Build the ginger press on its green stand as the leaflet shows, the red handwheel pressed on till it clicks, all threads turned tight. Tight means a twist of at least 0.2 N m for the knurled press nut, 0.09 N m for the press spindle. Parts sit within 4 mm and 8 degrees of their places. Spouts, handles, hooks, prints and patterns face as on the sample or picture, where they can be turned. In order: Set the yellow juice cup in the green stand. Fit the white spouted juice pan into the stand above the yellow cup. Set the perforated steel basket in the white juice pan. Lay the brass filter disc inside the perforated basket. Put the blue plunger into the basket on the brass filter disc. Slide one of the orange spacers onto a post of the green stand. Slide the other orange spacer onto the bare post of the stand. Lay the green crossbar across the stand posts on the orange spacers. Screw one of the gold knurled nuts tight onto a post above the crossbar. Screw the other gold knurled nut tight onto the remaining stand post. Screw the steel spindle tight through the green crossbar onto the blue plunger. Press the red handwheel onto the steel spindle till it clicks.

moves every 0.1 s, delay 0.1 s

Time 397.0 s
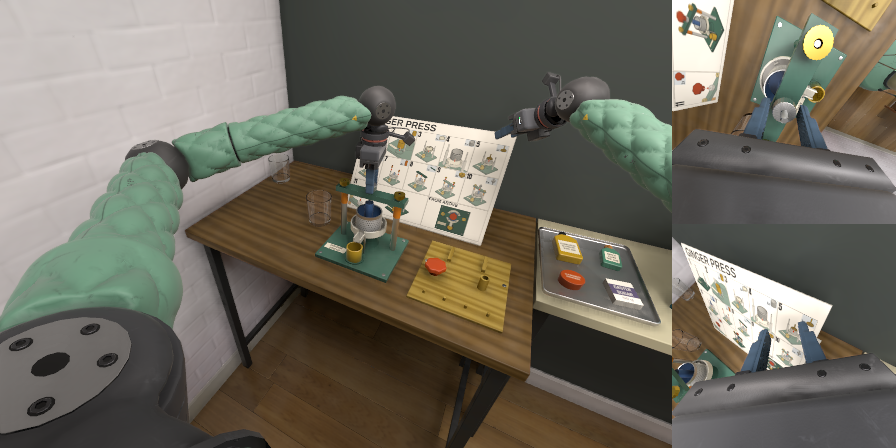C535 R611572459481560578597499524039e632565291 L520603438501600500489500401038e402566394 E541535

L500497498501445501500
L500498498500445500500
L500498499500444499500
L500499499500445500500
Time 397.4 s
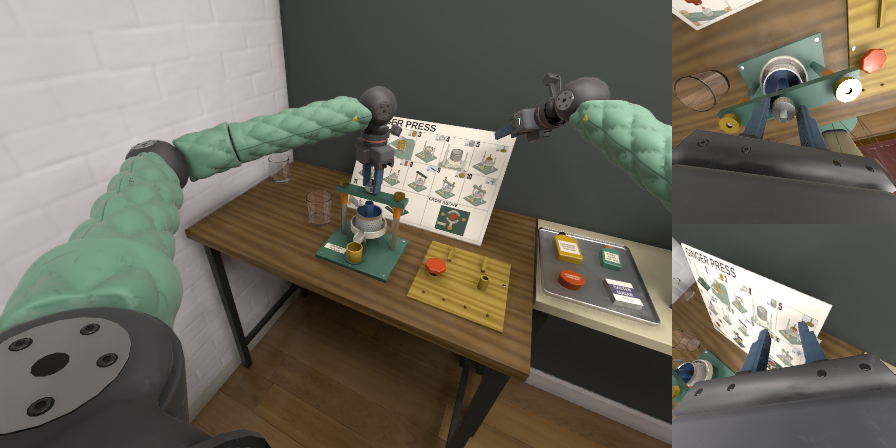C535 R611572459481560578597499524039e632565291 L520603438500600500565500424038e402566394 E541535

L500498498500444500500
L500498498500445500500e508501503
L500498498500445500500
L500497498501445500500
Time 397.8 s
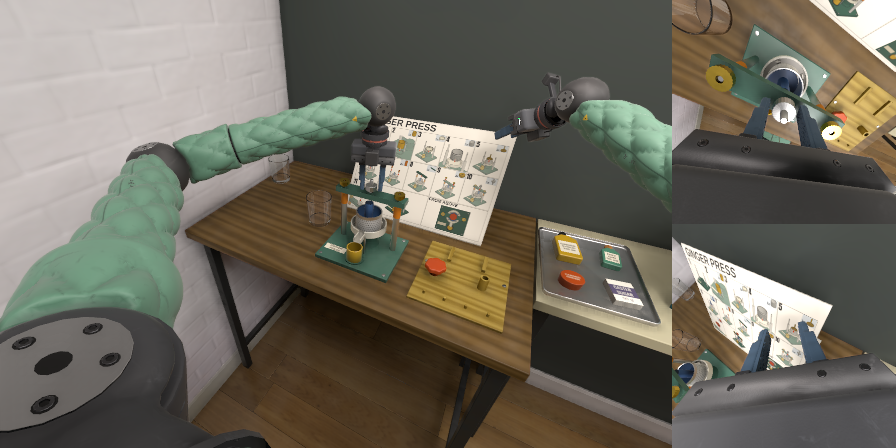C535 R611572459481560577597499524039e632565291 L520603438500600500600500498038e402566394 E541535

L500498498500445501500
L501498498500445500500
L501498498500445500500
L500498498500445500500
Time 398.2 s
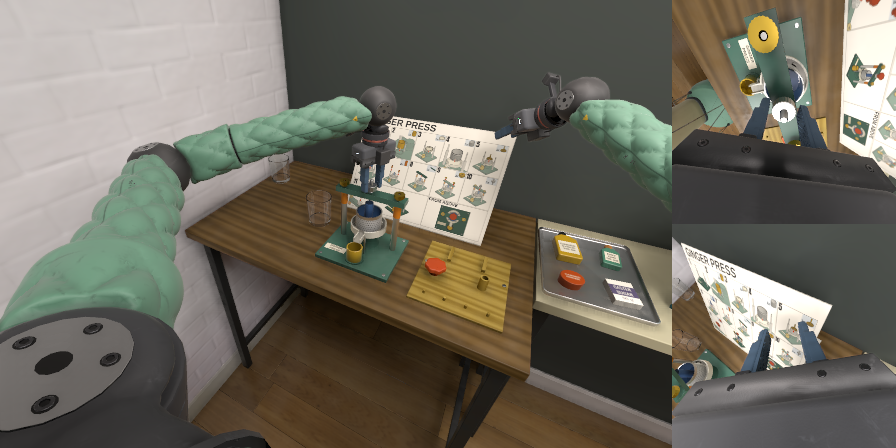C535 R611572459481560578597499524039e632565291 L520603438500600500569500572038e403568394 E541535

L500498498500446500500
L500498498500454500500e509503503
L500498498500466500500
L500498499500481500500
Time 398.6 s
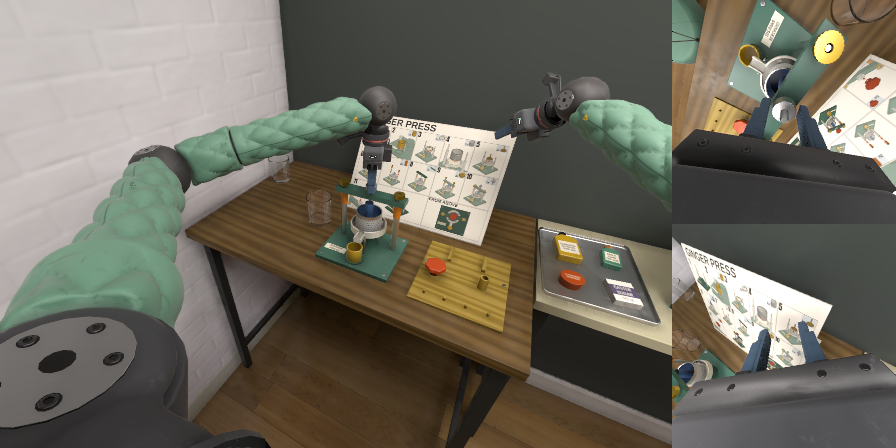C535 R611572459481560578597499524039e632565291 L520603438500600500504500600038e403568394 E541535

hold
hold
L500498498
L500498498500501500486
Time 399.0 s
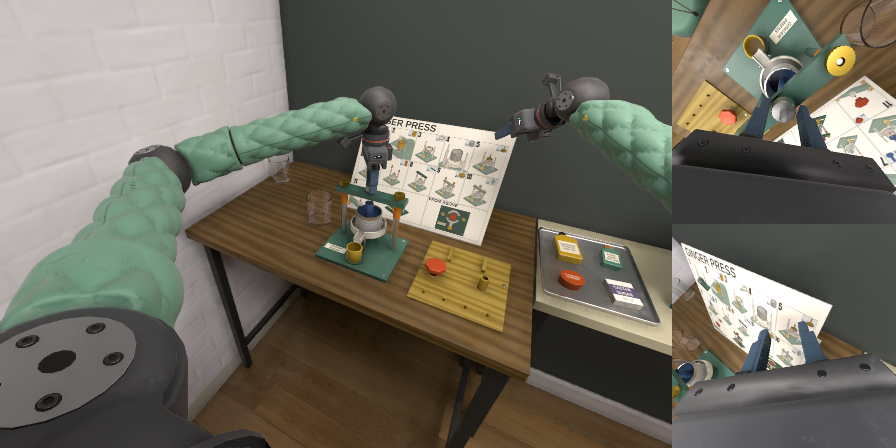C535 R611572459481560577597499524039e632565291 L520603438500600500493500600038e403568394 E541535

L500498498500502500500
L500498498500505500500
L500498498500515500500
L500498498500526500500
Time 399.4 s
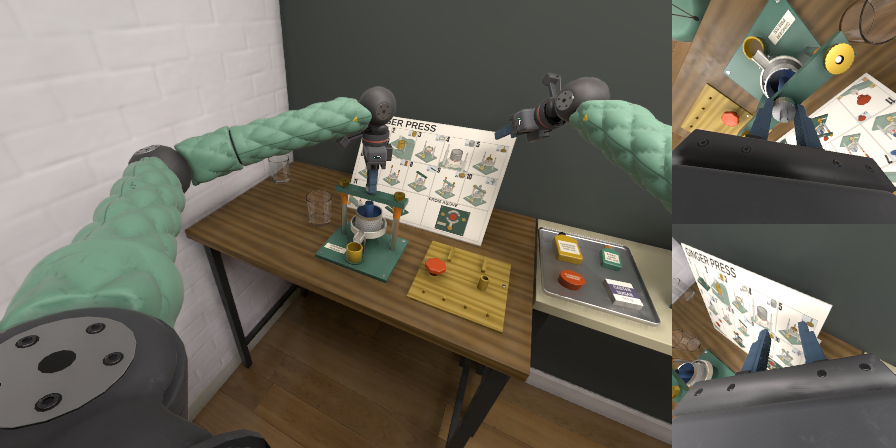C535 R611572459481560578597499524039e632565291 L520603438500600500504500600029e403568394 E541535

L500498498500540500494
L500498498500551500500e508500503
L500498498500554500500
L500498498500555500500
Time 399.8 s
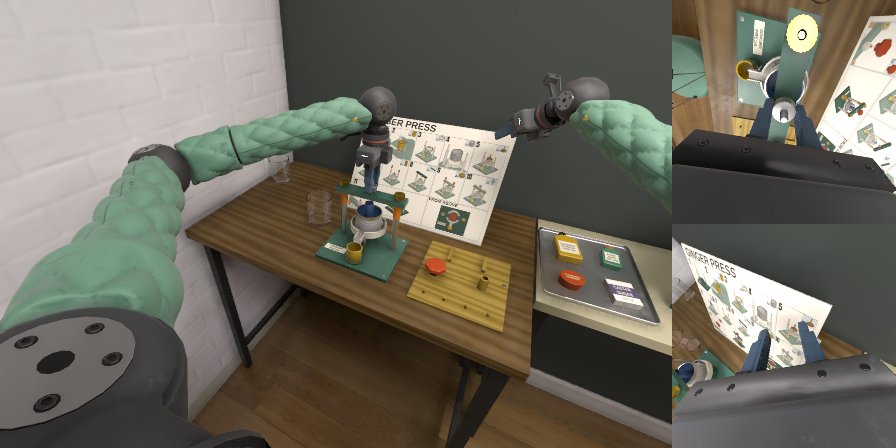C535 R611572459481560578597499524039e632565291 L520603438500600500566500575029e403568394 E541535

L500498499500556500500
L500498499500555500500
L500498499500556500500e507498503
L500498499500555500500
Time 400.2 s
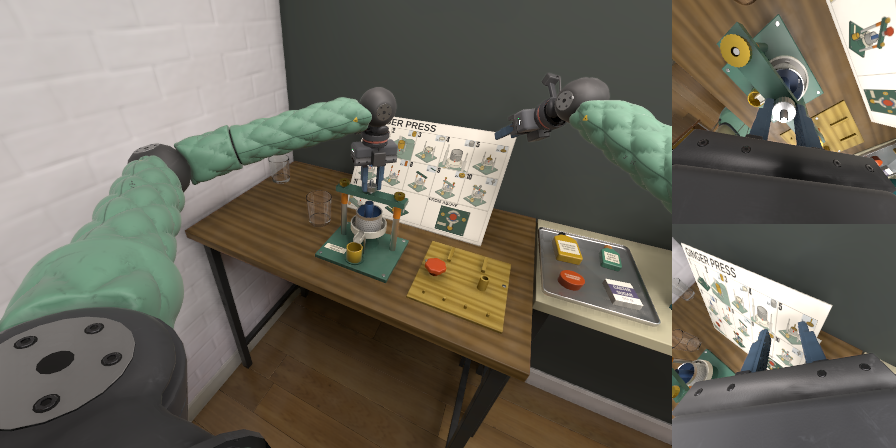C535 R611572459481560578597499524039e632565291 L520603438500600500600500500029e403567394 E541535

L500498499500554500500
L500498499500556500500
L501498499500557500500
L501498499500556500500
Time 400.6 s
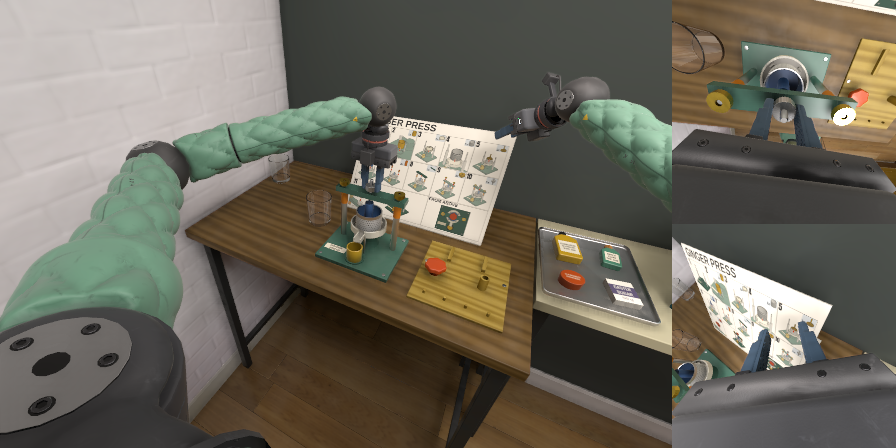C535 R611572459481560578597499524039e632565291 L520603438500600500568500427029e403566394 E541535

L501498499500556499500
L501498498500555499500e505499502
L501498498500555500500
L501498498500556500500
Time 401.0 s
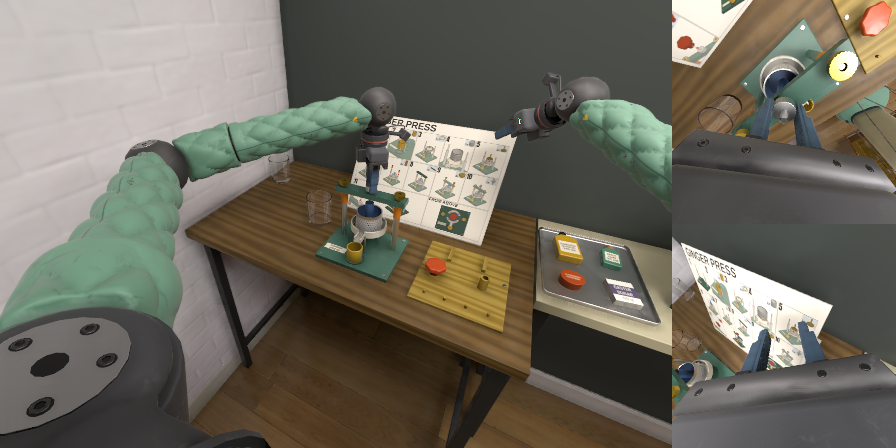C535 R611572459481560578597499524039e632565291 L520603438500600500492500400029e403565394 E541535

L501498498500555500500
L501498498499556500500
L501498498499556500500
L501498498500556500500
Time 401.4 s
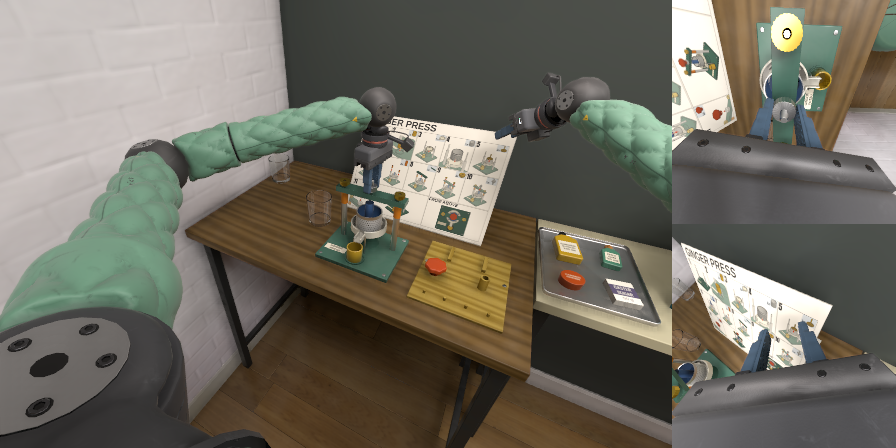C535 R611572459481560578597499524039e632565291 L520603438500600500421500438029e402566394 E541535

L501498498500556500500e508500503
L500498498499556500500
L500498498499556500500
L500498498500555500500
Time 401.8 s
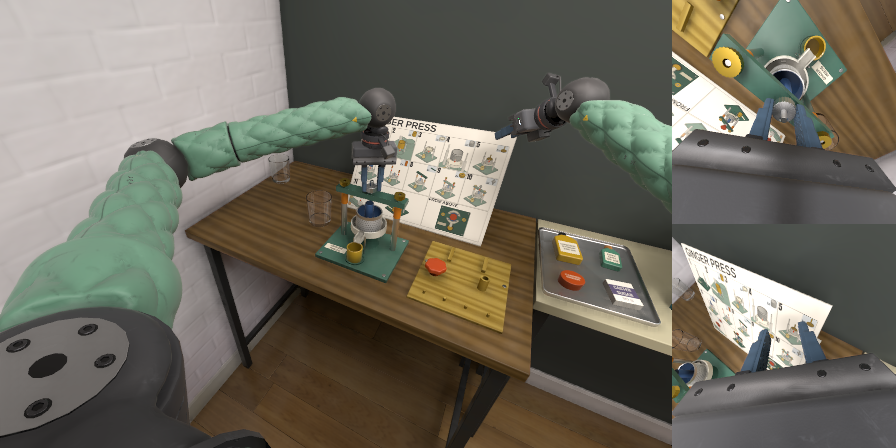C535 R611572459481560578597499524039e632565291 L520604438500600500401500516029e402565394 E541535

L501498498500556500500
L500498498500554500500e508501503
L500498498500546500500
L500498498500534500500
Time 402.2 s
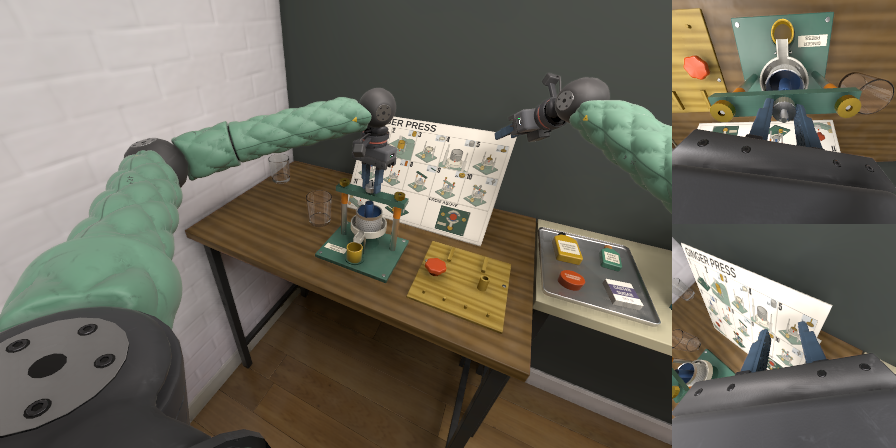C535 R611572459481560578597499524039e632565291 L520604438500600500441500581029e402565394 E541535

L500498498500518500500
L500498498500507500500
hold
hold
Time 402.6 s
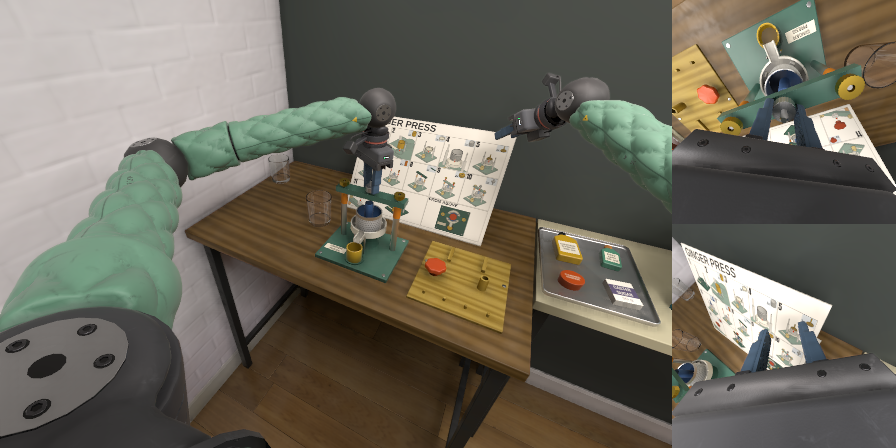C535 R611572459481560578597499524039e632565291 L520604438500600500455500589029e402565394 E541535

L500498498500498500510
L500498498500494500508
L500498498500485500500
L500498498500473500500
L500498499500460500500e508501503
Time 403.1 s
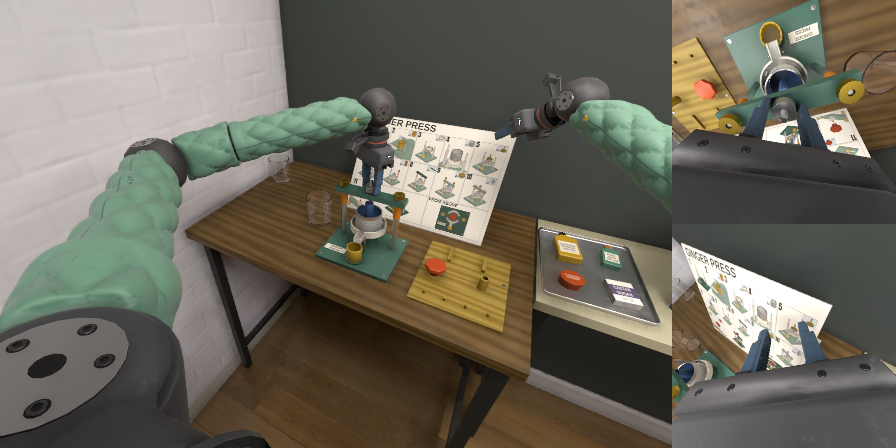C535 R611572459481560578597499524039e632565291 L520604438500600500441500581037e402565394 E541535

L500498499500450500500
L500497498500445500500
L500498498500445500500
L501498498500445500500
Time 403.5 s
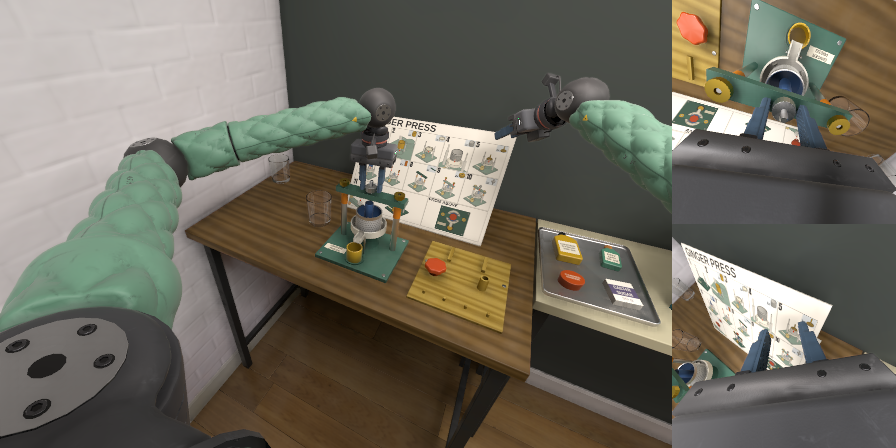C535 R611572459481560578597499524039e632565291 L520604438500600499402500519037e402565394 E541535

L501498498500445500500
L500497499501445500500e508502503
L500498499501444500500
L500497498500445500500
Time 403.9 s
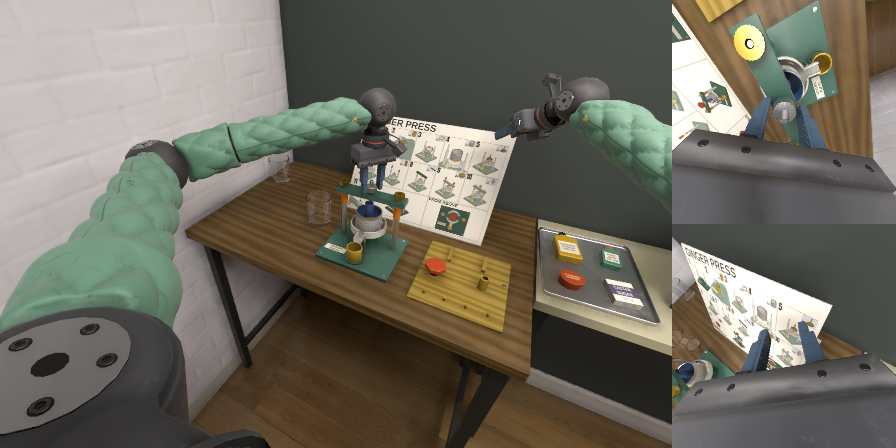C535 R611572459481560577597499524039e632565291 L520603438500600500419500441037e402565394 E541535

L500498498500445500500
L500498499500445500500
L500498498500445500500e508501503
L500498498500444500500
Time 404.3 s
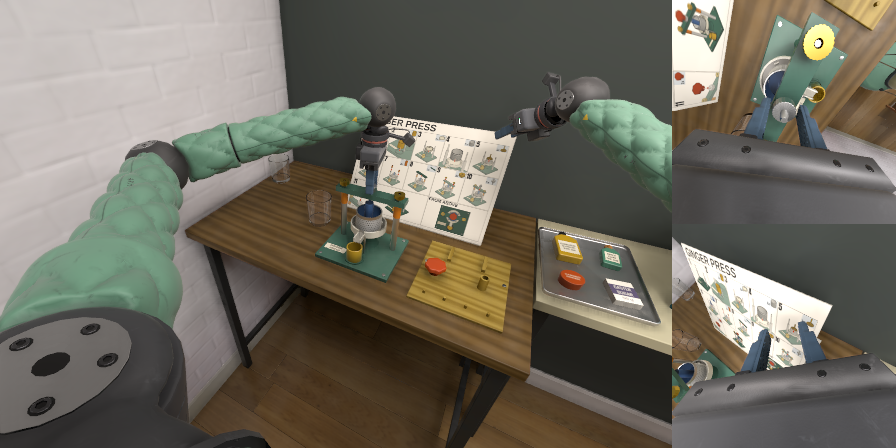C535 R611572459481560578597499524039e632565291 L520603438500600500489500401037e402566394 E541535

L500498498500445500500
L500498498500445500500
L500498499501445500500
L500498499501444500500
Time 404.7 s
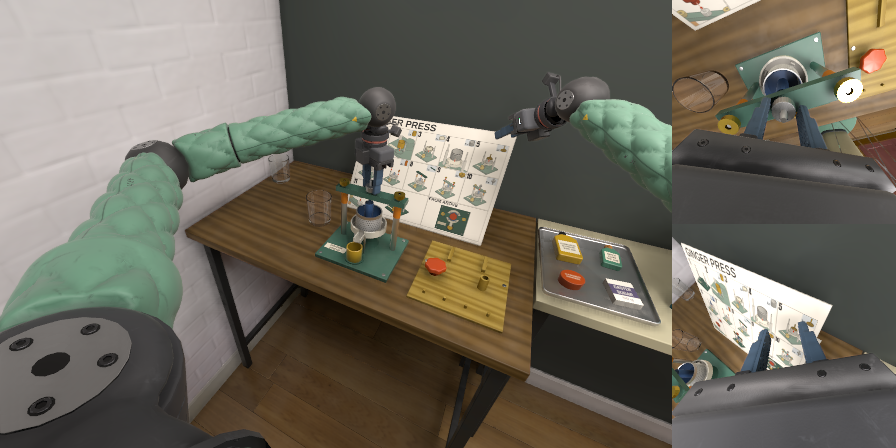C535 R611572459481560578597499524039e632565291 L520603438500600500566500425037e402567394 E541535

L500498498500444500500e509504503
L500498498500445500500
L501498498500445500500
L501498498500445500500
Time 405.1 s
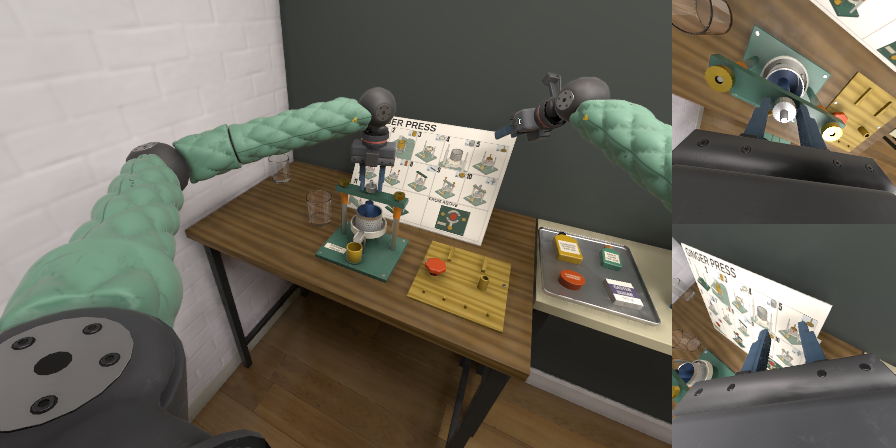C535 R611572459481560578597499524039e632565291 L520603438500600500600500499037e403568394 E541535

L500498498500445500500e508501503
L500498498500444500500
L500497498500445500500
L500497498500445500500
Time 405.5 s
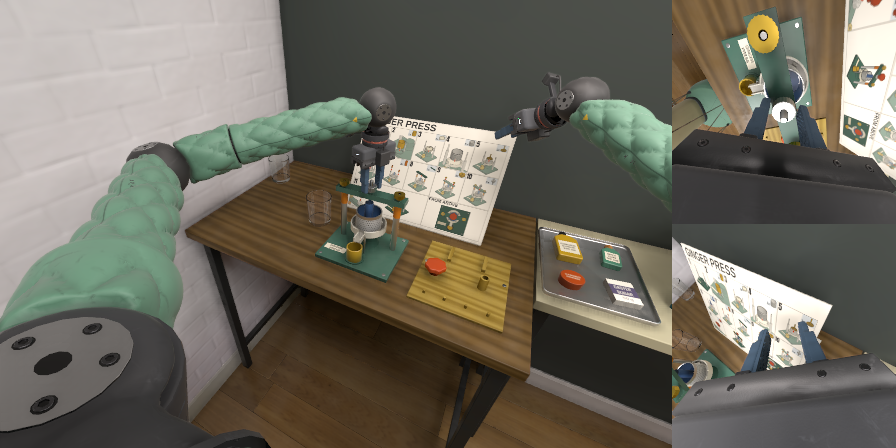C535 R611572459481560578597499524039e632565291 L520603438500600500569500573037e403567394 E541535

L500498499500447500500
L500499499500455500500
L500498498500466500500
L500498498500482500500
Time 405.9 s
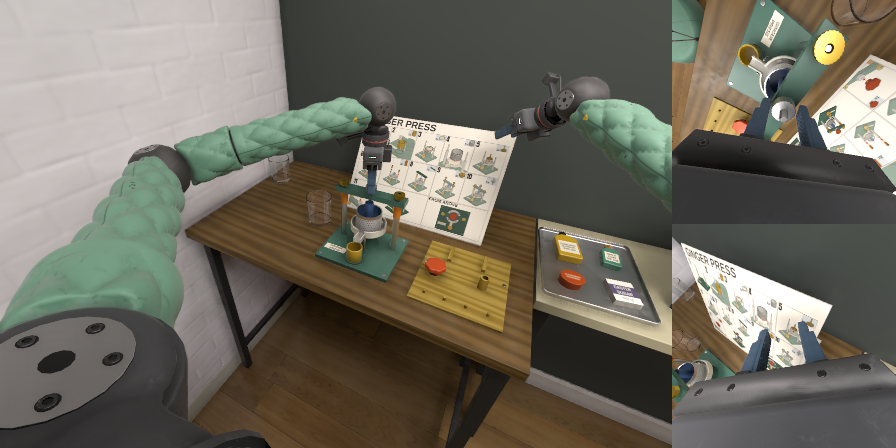C535 R611572459481560578597499524039e632565291 L520603438500600500503500600037e403569394 E541535

hold
hold
hold
L500498498500502500487
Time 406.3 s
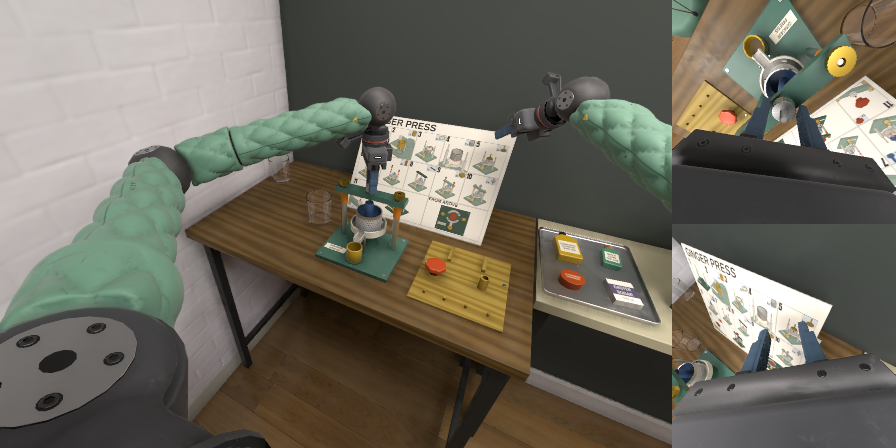C535 R611572459481560578597499524039e632565291 L520603438500600500493500600037e403569394 E541535

L500498498500505500500
L500498498500515500500
L500498498500527500500e508500503
L500498498500540500500
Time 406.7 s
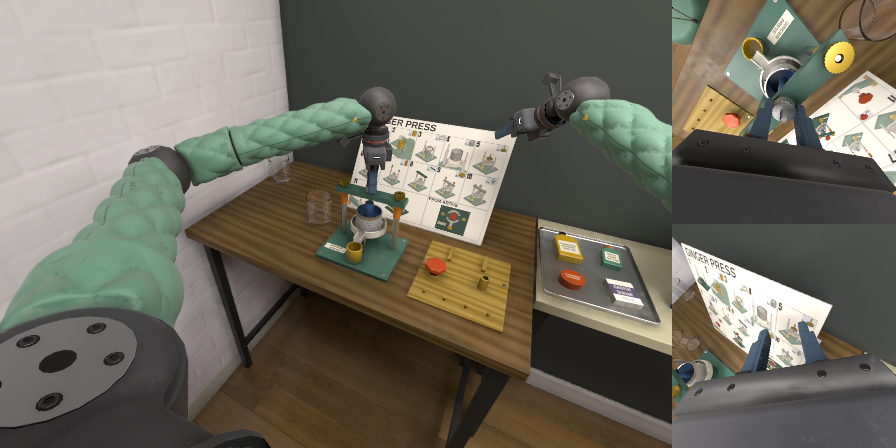C535 R611572459481560578597499524039e632565291 L520603438500600500509500600029e403568394 E541535

L500498498500550500494
L500498498500555500500
L500498498500556500500
L500498498500555500500e508500503
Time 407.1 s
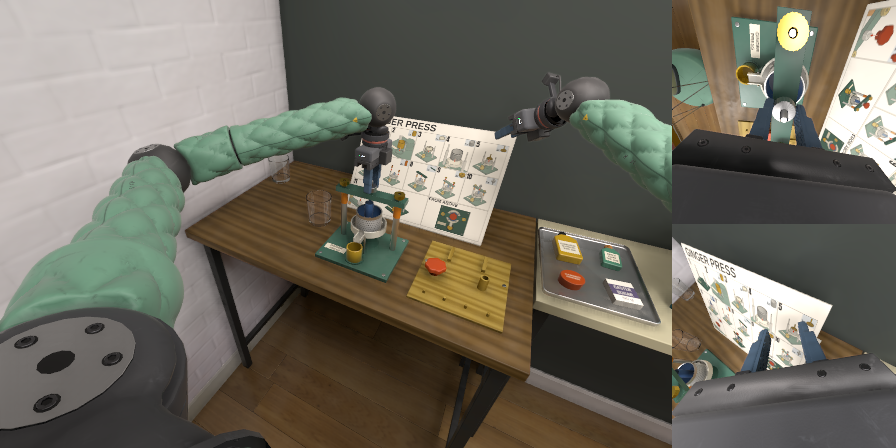C535 R611572459481560577597499524039e632565291 L520603438500600500574500567029e403568394 E541535

L500498499500555500500
L500498499500555500500
L500498499500555500500
L500498499500555500500e505500502
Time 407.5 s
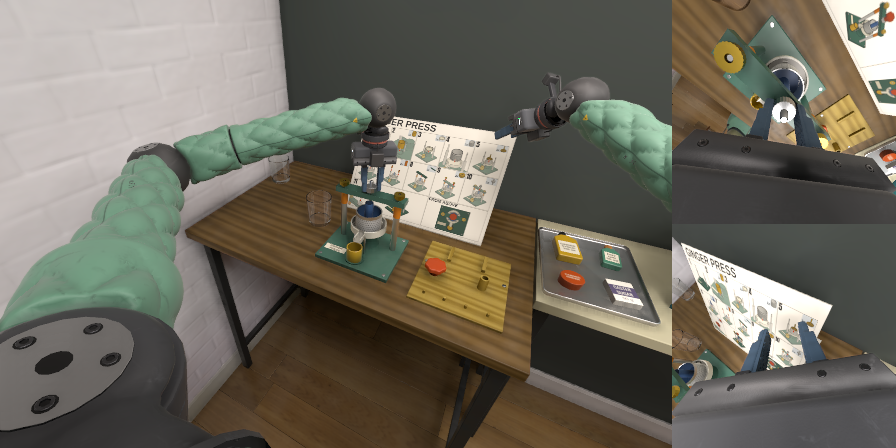C535 R611572459481560578597499524039e632565291 L520604438500600500600500490029e403567394 E541535

L501498499500555500500
L501498499500555500500
L501498498500555499500
L500498498500555499500
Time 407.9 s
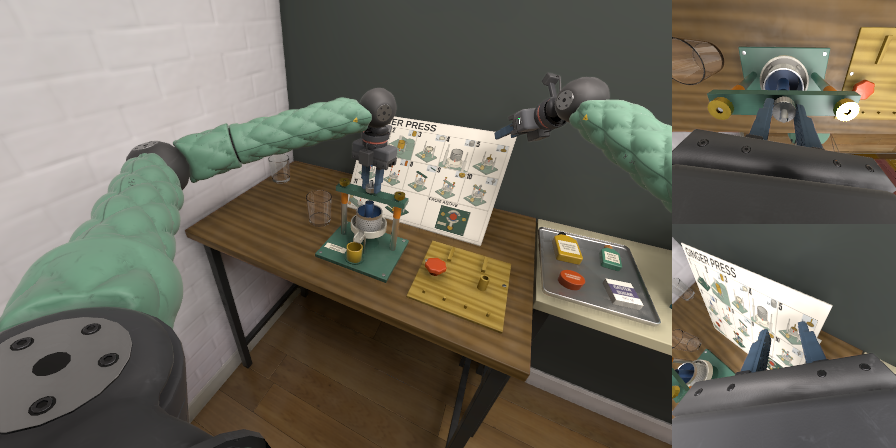C535 R611572459481560578597499524039e632565291 L520604438500600500560500420029e403567394 E541535

L500498498500555500500e505499502
L501498498500555500500
L501498498500556500500
L501498498500555500500
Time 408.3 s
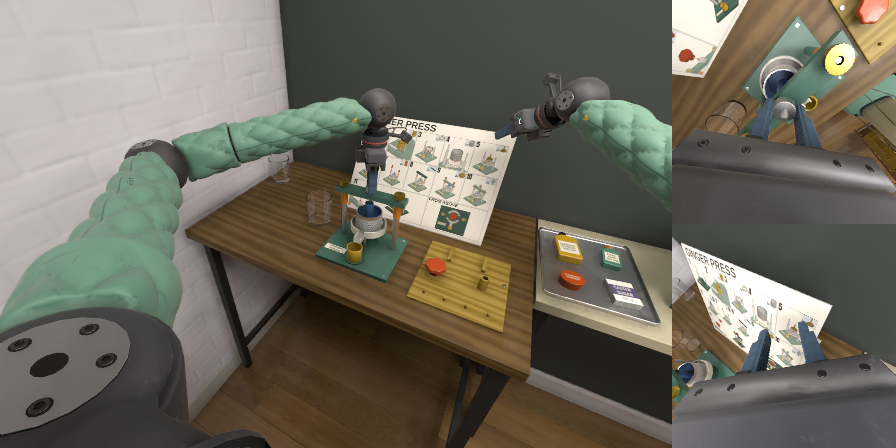C535 R611572459481560578597499524039e632565291 L520604438500600500482500402029e402566394 E541535

L501498498500555500500
L500498498500556500500
L500498498499557500500
L500498498499555500500e508501503
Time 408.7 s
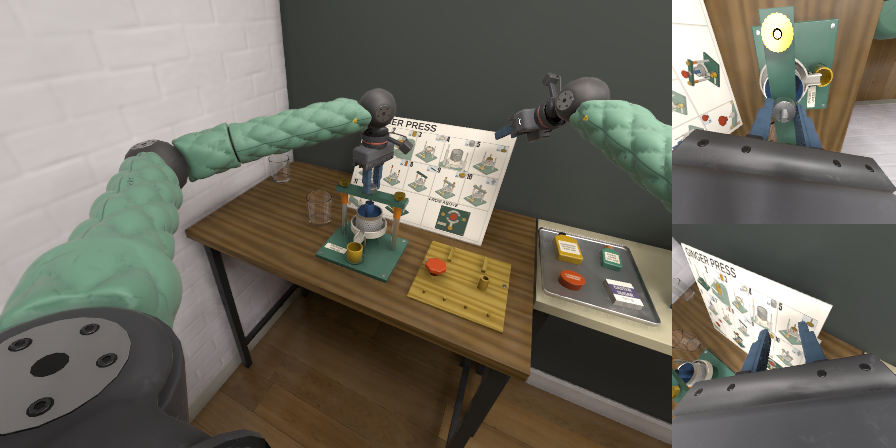C535 R611572459481560577597499524039e632565291 L520604438500600500415500447029e402566394 E541535

L501498498500555500500
L501498498500555500500
L500498498500556500500
L500498498500557500500e508501503
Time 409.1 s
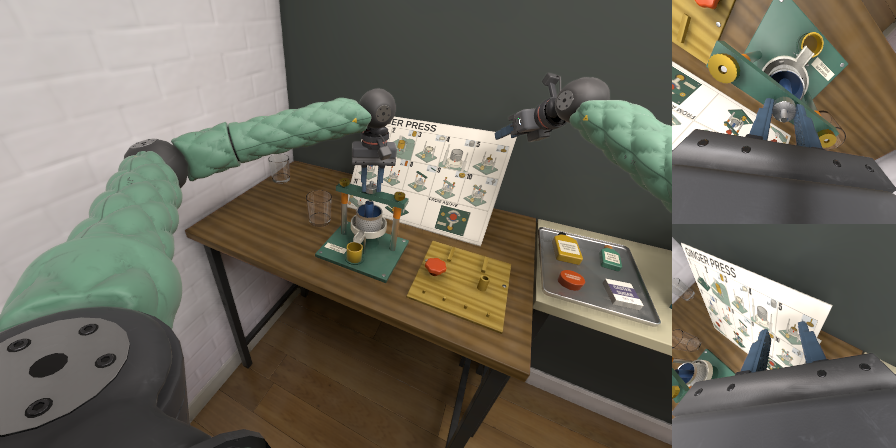C535 R611572459481560578597499524039e632565291 L520604438500600500404500527029e402565394 E541535

L500498498500554500500
L500498498500544500500
L500498498500534500500
L500498498500519500500
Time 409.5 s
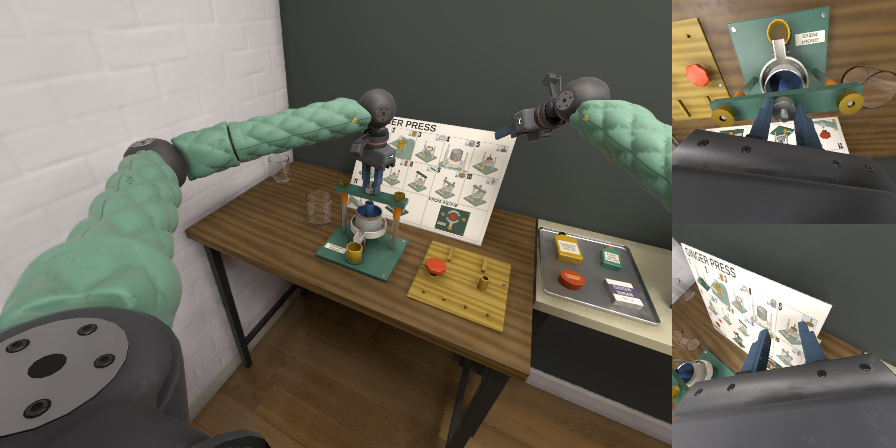C535 R611572459481560578597499524039e632565291 L520604438500600500446500584029e402565394 E541535

hold
L500498498500501500500
hold
L500498498500500500510
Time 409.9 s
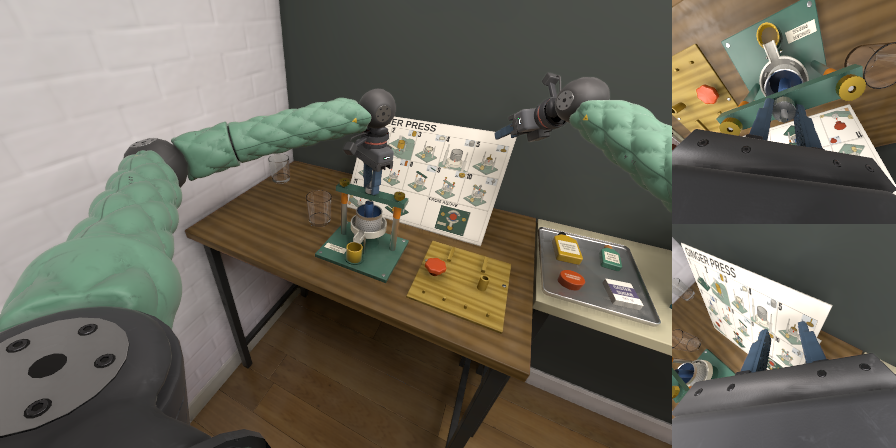C535 R611572459481560578597499524039e632565291 L520604438500600500455500589029e402565394 E541535

L500498498500498500509
L500498498500495500500
L500498498500485500500
L500498499500473500500e508501503
L500498499500460500500
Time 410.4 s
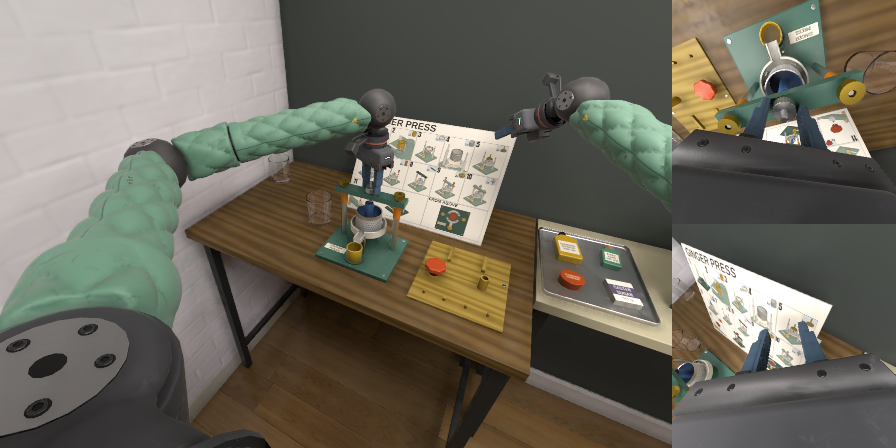C535 R611572459481560578597499524039e632565291 L520604438500600500441500581038e402565394 E541535

L500497498500450500500
L501497498500445500500
L501498498500445500500
L500498498500444500500e508501503
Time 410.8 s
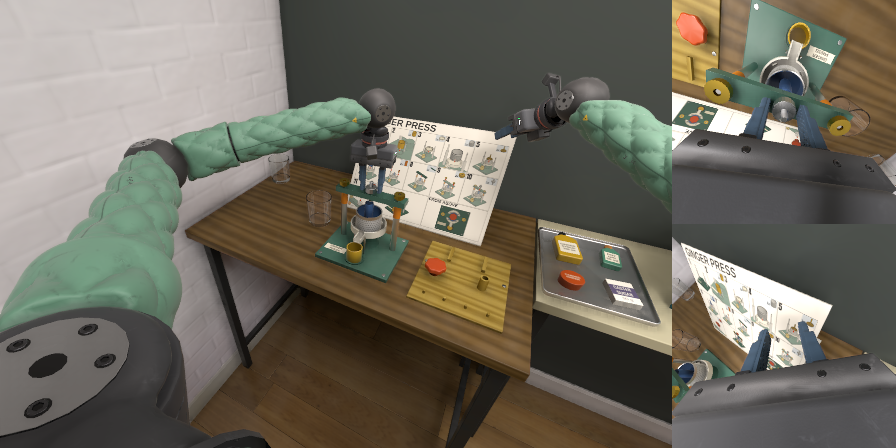C535 R611572459481560578597499524039e632565291 L520604438500600500402500519038e402566394 E541535

L500497499500445500500
L500497499500445500500
L500499498500444500500
L500498498500444500500
